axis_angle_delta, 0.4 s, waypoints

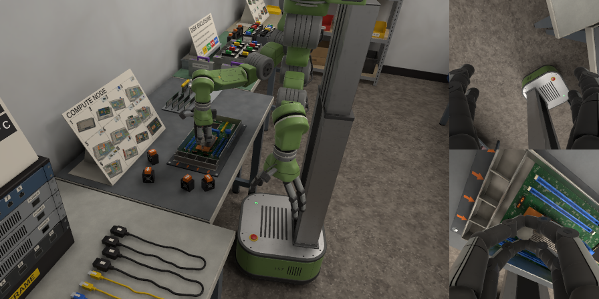R 399 202 69, 0 0 -100, 38 -93 0, 0, tips 19 -3 145, 18 5 145, -18 5 145, -18 -4 145. L 115 607 179, 0 0 -100, 81 -58 0, 126, tips 18 74 147, 18 -74 147, -18 -74 147, -18 74 147. Base. Camera 197 1362 863, 8 -81 -58, -99 -13 4

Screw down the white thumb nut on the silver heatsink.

right position: 0.0 -0.1 0.0; rotation: 0.00 0.00 -1.00 54.3; thumb: -0.1 3.4 -2.6; index: 0.0 -4.6 -4.1; middle: 0.0 -4.6 -4.1; ring: 0.0 4.6 -4.1
left position: 0.0 0.0 0.0
base: 0.0 0.0 0.0
